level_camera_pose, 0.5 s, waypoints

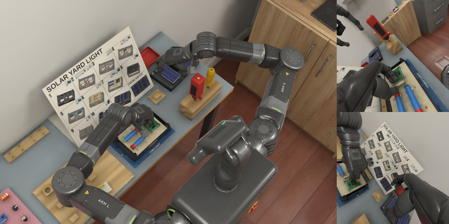R 97 1301 928, 0 100 0, -95 1 31, 66, tips 15 6 124, 24 88 125, 6 88 125, -10 40 66, -21 40 59. L -3 1447 777, 0 100 0, -68 0 -73, 14, tips 15 -32 125, 24 -61 125, 7 -61 125, -10 -40 66, -21 -39 60. Base. Camera 2347, 6 86 50, 100 -6 0
R524825482500600500405501531066t500500500i500500500m500500500r500500500l500500500 L499862444500600500432500427014t500500500i500500500m500500500r500500500l500500500 B500500500

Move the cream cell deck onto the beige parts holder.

R524825482500600500405501531067i500501500r500500499 L500866443500600500432500427014l500500499
